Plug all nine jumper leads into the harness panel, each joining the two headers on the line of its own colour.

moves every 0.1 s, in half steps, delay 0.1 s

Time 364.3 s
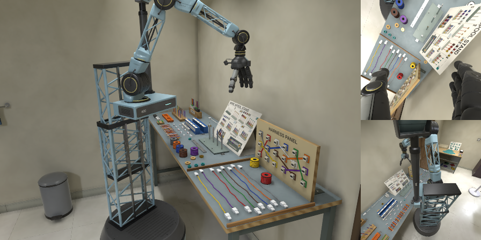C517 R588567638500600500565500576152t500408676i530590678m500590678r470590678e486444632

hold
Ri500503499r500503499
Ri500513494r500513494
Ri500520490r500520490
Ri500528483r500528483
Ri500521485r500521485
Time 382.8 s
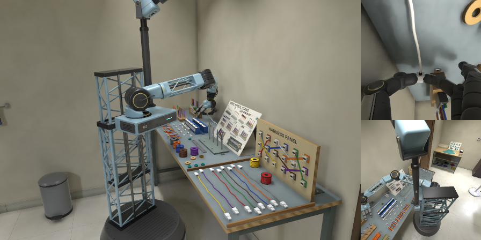C517 R559666841488591541402494483011t500481656i530603672m500515660r470609669e544565706

Ri500517487r500514488
hold
Ri500505496
Ri500503498
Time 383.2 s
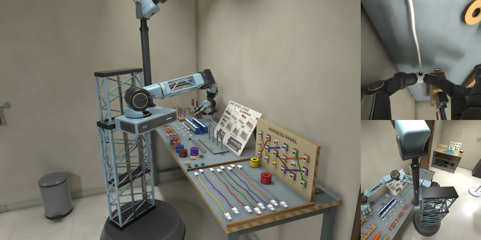C517 R559666841488591541402494483011t500481656i530624657m500515660r470622659e544565706

hold
hold
hold
R499482496
R497460492
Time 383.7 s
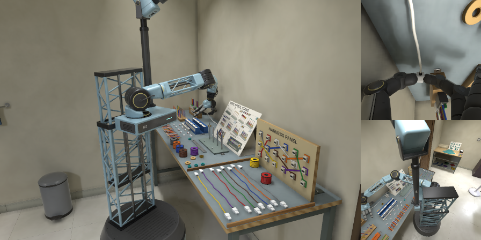C517 R559665841488591541402494483011t500481656i530626655m500515660r470622659e544564706

R495426487503500501500
R493404481504500500500
R495386476
R494378477503500501500
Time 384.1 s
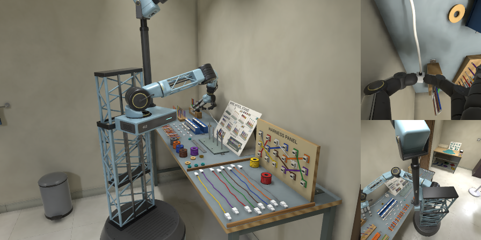C517 R558646837488590543401495484011t500481656i530626655m500515660r470622659e545551699

R498374477e497434458
R499376475e495440459
R504376471500500500500
R506380464
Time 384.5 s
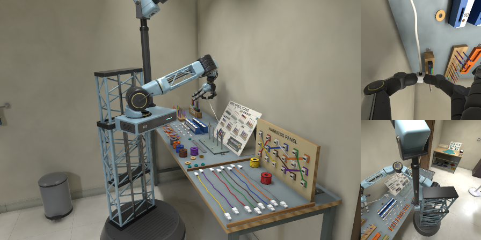C517 R558623833488589544401495484011t500481656i530626655m500515660r470622659e544540692

R515388448
R525402429501502502500
R533420411501504502500
R540434400498506501500e502460408
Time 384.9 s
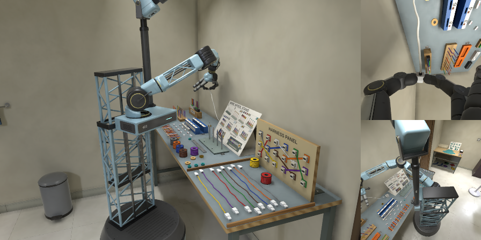C517 R562599818489589545401495486011t500481656i530626655m500515660r470622659e542523675

R542442395498506501500e501466406
R542444395499506503500
R537432403501510502500
R528416419500514500500
